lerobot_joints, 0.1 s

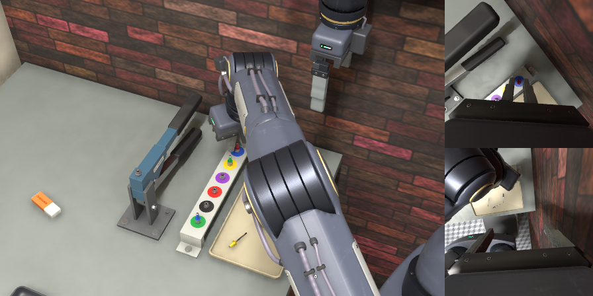R joints -3 -4 3 98 -20 88 8, 349 -278 1032, 0 0 -100, 0 -100 0, 110. L joints -43 70 8 52 -27 61 17, 504 -250 837, 19 -17 -97, -65 -76 0, 18. Torso joints 399. Camera 151 464 1688, 32 -60 -74, -89 -46 -2
{"right_j1.pos": -3.4, "right_j2.pos": -3.7, "right_j3.pos": 3.2, "right_j4.pos": 98.2, "right_j5.pos": -19.7, "right_j6.pos": 88.1, "right_j7.pos": 7.7, "right_grip.pos": 100, "left_j1.pos": -43.1, "left_j2.pos": 69.6, "left_j3.pos": 8.4, "left_j4.pos": 52.3, "left_j5.pos": -26.7, "left_j6.pos": 60.5, "left_j7.pos": 17.1, "left_grip.pos": 16, "t1.pos": 399.4}

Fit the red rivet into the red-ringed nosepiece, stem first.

{"right_j1.pos": -3.4, "right_j2.pos": -3.7, "right_j3.pos": 3.2, "right_j4.pos": 98.2, "right_j5.pos": -19.7, "right_j6.pos": 88.1, "right_j7.pos": 7.7, "right_grip.pos": 100, "left_j1.pos": -43.2, "left_j2.pos": 69.5, "left_j3.pos": 8.4, "left_j4.pos": 52.3, "left_j5.pos": -26.7, "left_j6.pos": 60.6, "left_j7.pos": 17.1, "left_grip.pos": 0, "t1.pos": 399.4}
